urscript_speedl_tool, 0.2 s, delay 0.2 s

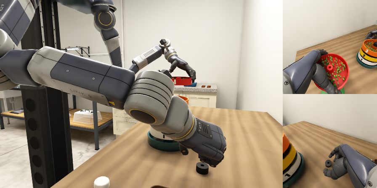R 137 208 392, 5 81 59, 100 0 -7, 27, tips 15 18 124, 15 75 126, 6 44 74, -10 40 66, -22 39 59. L 186 69 860, -21 89 -41, -89 0 46, 96, tips 16 24 117, 21 -117 117, 4 -116 120, -12 -113 118, -29 -108 100. Base. Camera 268, 0 16 99, 100 1 0

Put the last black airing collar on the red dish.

speedl(in_tool([0.000, 0.000, 0.000, 0.00, 0.00, 0.00]), a=5) # right
rq_move(184) # right
set_thumb([0.000, 0.000, 0.000]) # right
set_index([0.000, 0.000, 0.000]) # right
set_middle([0.000, 0.000, 0.000]) # right
set_ring([0.000, 0.000, 0.000]) # right
set_little([0.000, 0.000, 0.000]) # right
speedl(in_tool([0.238, -0.037, -0.026, 0.00, 0.00, 0.00]), a=5) # left
rq_move(0) # left
set_thumb([0.000, 0.000, 0.000]) # left
set_index([0.000, 0.000, 0.000]) # left
set_middle([0.000, 0.000, 0.000]) # left
set_ring([0.000, 0.000, 0.000]) # left
set_little([0.000, 0.000, 0.000]) # left
set_base([0.000, 0.000, 0.00])
